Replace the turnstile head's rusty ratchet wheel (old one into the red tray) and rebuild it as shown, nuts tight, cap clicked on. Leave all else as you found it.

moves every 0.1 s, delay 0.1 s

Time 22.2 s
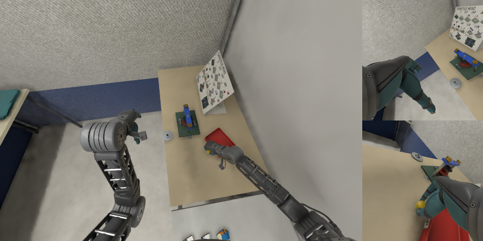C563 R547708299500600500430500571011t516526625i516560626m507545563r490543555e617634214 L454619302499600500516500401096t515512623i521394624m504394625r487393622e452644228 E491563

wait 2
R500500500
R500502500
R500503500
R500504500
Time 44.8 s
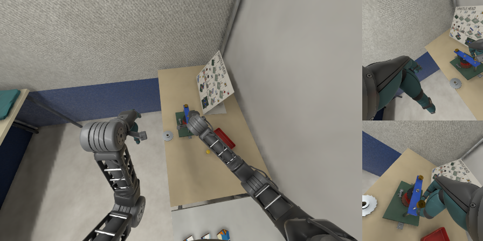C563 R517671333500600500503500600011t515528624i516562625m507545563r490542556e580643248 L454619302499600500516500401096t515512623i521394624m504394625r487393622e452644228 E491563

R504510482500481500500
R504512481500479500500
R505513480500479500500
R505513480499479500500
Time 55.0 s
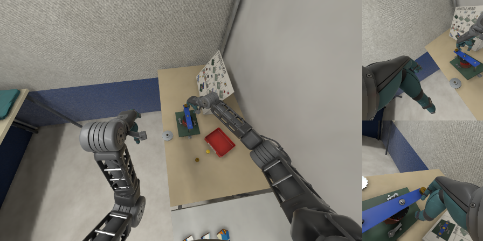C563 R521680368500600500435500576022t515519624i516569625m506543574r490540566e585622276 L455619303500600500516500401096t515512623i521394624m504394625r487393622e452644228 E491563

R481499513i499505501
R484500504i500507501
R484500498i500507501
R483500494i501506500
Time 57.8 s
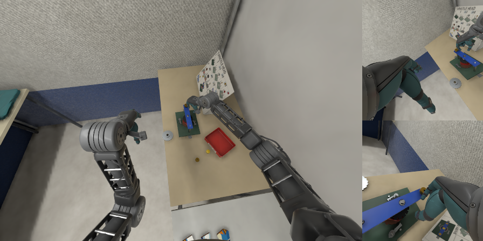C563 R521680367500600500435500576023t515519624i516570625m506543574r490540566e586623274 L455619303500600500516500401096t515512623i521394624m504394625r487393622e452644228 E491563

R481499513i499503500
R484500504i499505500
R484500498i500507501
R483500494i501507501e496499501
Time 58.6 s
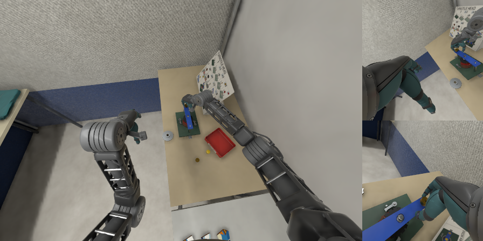C563 R512680368500600500435500576028t515519624i515580626m506543574r490540566e579621278 L454619302499600500516500401096t515512623i521394624m504394625r487393622e452644228 E491563

R508501486i500493500
R515501489i500491499
R527501499i500489499
R530500512i499490499
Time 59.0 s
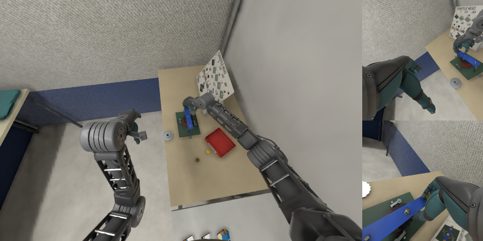C563 R514680364500600500434500575026t515519624i517577626m506543574r490540566e584623275 L454619302499600500516500401096t515512623i521394624m504394625r487393622e452644228 E491563

R516499523
R493499522i499501500
R480499513i499504500
R483500504i500506501
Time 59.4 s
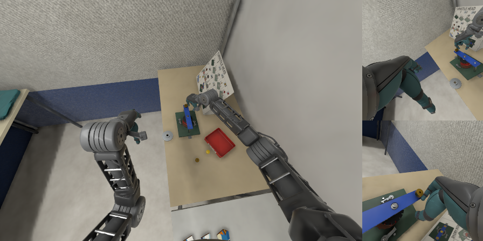C563 R518680371500600500435500576022t515519624i515568625m506543574r490540566e582621277 L454619302499600500516500401096t515512623i521394624m504394625r487393622e452644228 E491563

R484500498i500507501
R485500494i500506501
R488501490i501502500
R493502487
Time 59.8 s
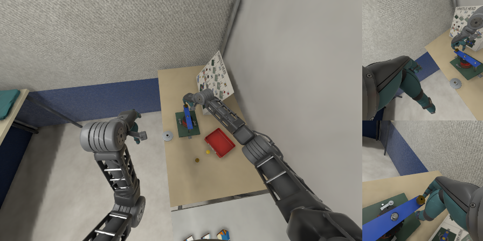C563 R513680371500600500435500576027t515519624i514579626m506543574r490540566e578620279 L454619302499600500516500401096t515512623i521394624m504394625r487393622e452644228 E491563

R499501487i502496500
R504500487i501495500
R509501486i501492499
R515501489i500490499
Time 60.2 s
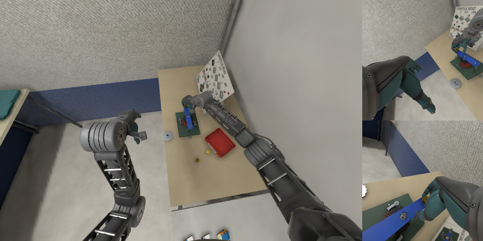C563 R512680366500600500435500576028t515519624i516582626m506543574r490540566e581622277 L454619302499600500516500401096t515512623i521394624m504394625r487393622e452644228 E491563

R526501499i500489499
R531500509i499492499
R524500511
R508499505i499502500
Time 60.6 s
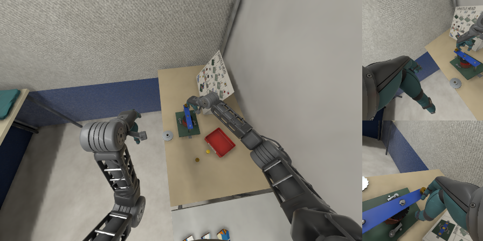C563 R521680366500600500435500576023t515519624i516570625m506543574r490540566e587623274 L455619303499600500516500401096t515512623i521394624m504394625r487393622e452644228 E491563

Ri499504501
Ri499504501
R501500500
hold
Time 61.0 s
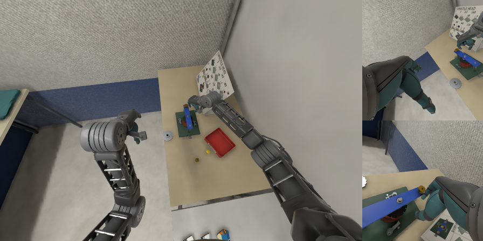C563 R522680367500600500435500576024t515519624i515573626m506543574r490540566e587622275 L454619302499600500516500401096t515512623i521394624m504394625r487393622e452644228 E491563

R498500503i500501500
R491500512
R485499518
R482499513
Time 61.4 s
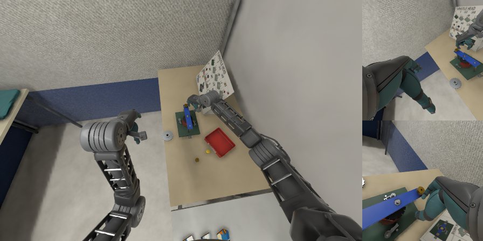C563 R520680369500600500435500576024t515519624i515573626m506543574r490540566e585622276 L454619302499600500516500401096t515512623i521394624m504394625r487393622e452644228 E491563

R483499504
R484501497
R485501494i501501500
R487501490
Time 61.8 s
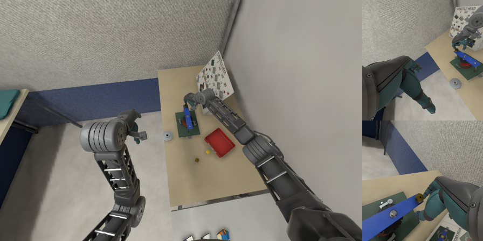C563 R514680372500600500435500576026t515519624i514577626m506543574r490540566e578620279 L454619303499600500516500401096t515512623i521394624m504394625r487393622e452644228 E491563

R493501487i502496499
R498501486
R504502486i501493499e515504494
R509502485i501491499e518503493
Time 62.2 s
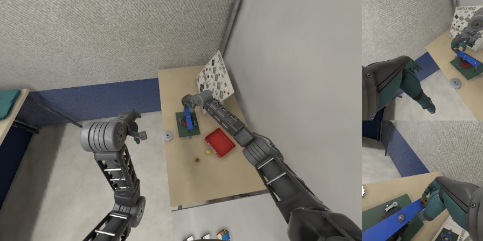C563 R511680368500600500435500576028t515519624i515580625m506543574r490540566e579622277 L454619302499600500516500401096t515512623i521394624m504394625r487393622e452644228 E491563

R516501489i500490499
R527501499i500490499
R529501511i499493500
R515500521
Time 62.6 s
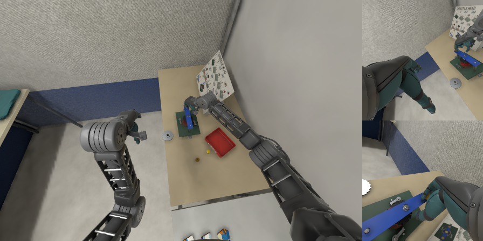C563 R518680365500600500434500575022t515519624i517569624m506543574r490540566e586622275 L454619302499600500516500401096t515512623i521394624m504394625r487393622e452644228 E491563

R493499522i499503501
R482500513i499504500
R484500504i499507501
R485500497i499508501
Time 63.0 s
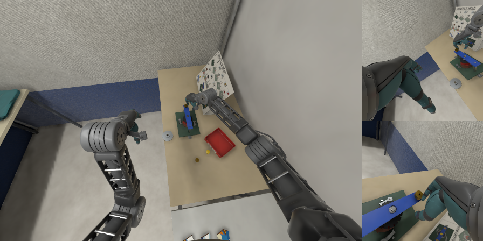C563 R517680372500600500435500576022t515519624i515569625m506543574r490540566e581620278 L455619303499600500516500401096t515512623i521394624m504394625r487393622e452644228 E491563

R483500493i500507501
R485501489
R492502487i502499500
R500501487i501497499
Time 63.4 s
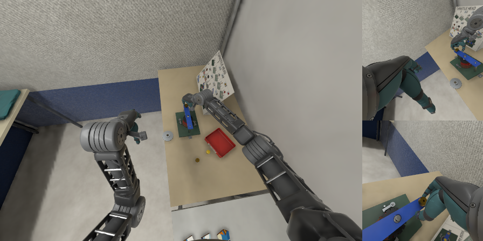C563 R512680369500600500435500576027t515519624i514579626m506543574r490540566e578620279 L454619302499600500516500401096t515512623i521394624m504394625r487393622e452644228 E491563

R504500488i501495499
R509501486i501492499
R516501489i501490499
R527501499i500489499
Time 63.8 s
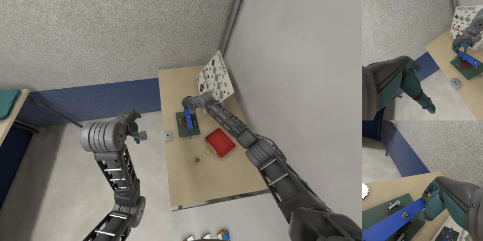C563 R513680365500600500434500576028t515519624i516581625m506543574r490540566e582622276 L454619302499600500516500401096t515512623i521394624m504394625r487393622e452644228 E491563

R529500512i499492499
R512499521i499498500
R491499521i499502501
R481500513i499504501
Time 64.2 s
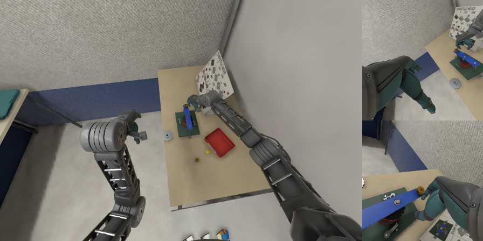C563 R520680369500600500435500576023t515519624i516570624m506543574r490540566e585621276 L454619302499600500516500401096t515512623i521394624m504394625r487393622e452644228 E491563

R483500504
R486501497i500504500
R486501493
R490501490
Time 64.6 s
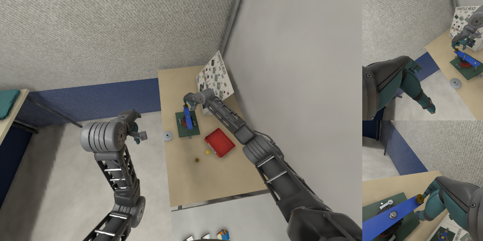C563 R514679371500600500435500576027t515519624i514578625m506543574r490540566e578620279 L454619302499600500516500401096t515512623i521394624m504394625r487393622e452644228 E491563

R495501489i501496500
R500501488i501495500
R504501487i501494500
R510501487i500493500
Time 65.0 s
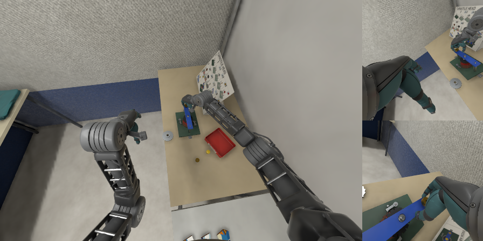C563 R511680367500600500435500576027t515519624i516579626m506543574r490540566e579621277 L454619302499600500516500401096t515512623i521394624m504394625r487393622e452644228 E491563

R517501491i500493500
R526501501i499496500
R527500512
R512499520i498502500
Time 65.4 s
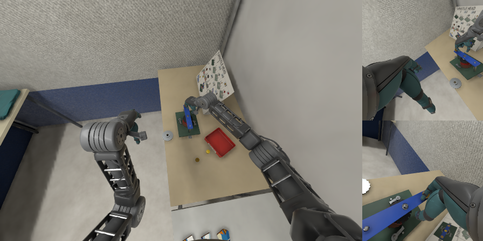C563 R518680365500600500435500576023t515519624i516570626m506543574r490540566e586623275 L454619302499600500516500401096t515512623i521394624m504394625r487393622e452644228 E491563

R492499521i499503500
R481499514i500503500
R484500505i500503500
R486500497i501503500
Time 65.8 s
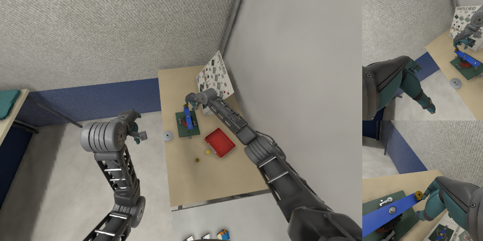C563 R517680372500600500435500576024t515519624i515574626m506543574r490540566e580620278 L454619303499600500516500401096t515512623i521394624m504394625r487393622e452644228 E491563

R487501493
R491501491i501497500e503501499
R495501488i500495499
R500500488i500494499
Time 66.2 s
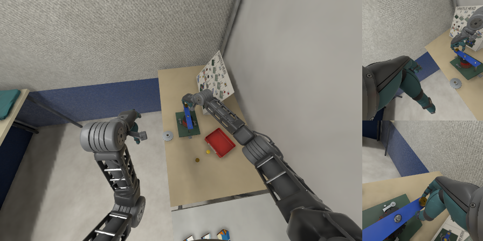C563 R512680370500600500435500576027t515519624i515579626m506543574r490540566e578620279 L454619302499600500516500401096t515512623i521394624m504394625r487393622e452644228 E491563

R505501487i500493499
R510501487i500493499
R517501491
R527500501i499497500
